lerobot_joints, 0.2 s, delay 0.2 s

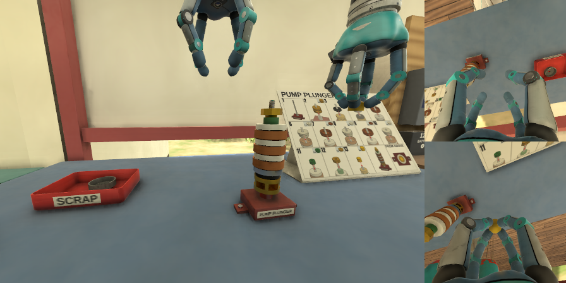R joints 109 61 -80 96 -68 93 16, 472 -204 204, 1 0 -100, -73 -68 -1, 16, tips 0 -15 122, 14 0 121, 0 15 123, -15 0 122. L joints 112 37 -64 92 -68 102 -137, 400 37 255, 1 0 -100, -75 66 -1, 48, tips 0 30 123, 31 0 123, 0 -31 123, -31 0 123. Torso joints 331. Base. Head 8 10. Camera 171 13 178, 98 14 -17, 14 -99 0
{"right_j1.pos": 108.5, "right_j2.pos": 60.8, "right_j3.pos": -80.2, "right_j4.pos": 96.5, "right_j5.pos": -67.9, "right_j6.pos": 93.2, "right_j7.pos": 15.8, "right_grip.pos": 13, "right_thumb_x.pos": 0.0, "right_thumb_y.pos": -14.7, "right_thumb_z.pos": 122.3, "right_index_x.pos": 14.2, "right_index_y.pos": 0.0, "right_index_z.pos": 121.3, "right_middle_x.pos": 0.0, "right_middle_y.pos": 14.7, "right_middle_z.pos": 122.6, "right_ring_x.pos": -15.3, "right_ring_y.pos": 0.0, "right_ring_z.pos": 122.3, "left_j1.pos": 112.4, "left_j2.pos": 36.6, "left_j3.pos": -64.4, "left_j4.pos": 92.2, "left_j5.pos": -67.6, "left_j6.pos": 102.4, "left_j7.pos": -137.4, "left_grip.pos": 38, "left_thumb_x.pos": 0.0, "left_thumb_y.pos": 30.4, "left_thumb_z.pos": 123.2, "left_index_x.pos": 30.7, "left_index_y.pos": 0.0, "left_index_z.pos": 123.1, "left_middle_x.pos": 0.0, "left_middle_y.pos": -31.3, "left_middle_z.pos": 123.0, "left_ring_x.pos": -30.8, "left_ring_y.pos": 0.0, "left_ring_z.pos": 122.7, "t1.pos": 331.1, "forward.pos": 0.0, "left.pos": 0.0, "turn_left.pos": 0.0, "pan.pos": 8.0, "tilt.pos": 9.6}

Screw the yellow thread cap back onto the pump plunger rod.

{"right_j1.pos": 115.6, "right_j2.pos": 51.0, "right_j3.pos": -81.9, "right_j4.pos": 91.7, "right_j5.pos": -63.4, "right_j6.pos": 93.2, "right_j7.pos": 40.1, "right_grip.pos": 1, "right_thumb_x.pos": 0.0, "right_thumb_y.pos": -7.4, "right_thumb_z.pos": 119.0, "right_index_x.pos": 3.2, "right_index_y.pos": -1.0, "right_index_z.pos": 115.9, "right_middle_x.pos": -2.0, "right_middle_y.pos": 3.1, "right_middle_z.pos": 116.7, "right_ring_x.pos": -3.2, "right_ring_y.pos": -1.0, "right_ring_z.pos": 116.7, "left_j1.pos": 108.5, "left_j2.pos": 53.5, "left_j3.pos": -59.9, "left_j4.pos": 112.1, "left_j5.pos": -61.2, "left_j6.pos": 102.6, "left_j7.pos": -133.5, "left_grip.pos": 38, "left_thumb_x.pos": 0.0, "left_thumb_y.pos": 30.5, "left_thumb_z.pos": 123.2, "left_index_x.pos": 30.7, "left_index_y.pos": 0.0, "left_index_z.pos": 123.1, "left_middle_x.pos": 0.0, "left_middle_y.pos": -31.0, "left_middle_z.pos": 122.7, "left_ring_x.pos": -30.9, "left_ring_y.pos": 0.0, "left_ring_z.pos": 122.7, "t1.pos": 332.1, "forward.pos": 0.0, "left.pos": 0.0, "turn_left.pos": 0.0, "pan.pos": 8.0, "tilt.pos": 9.6}
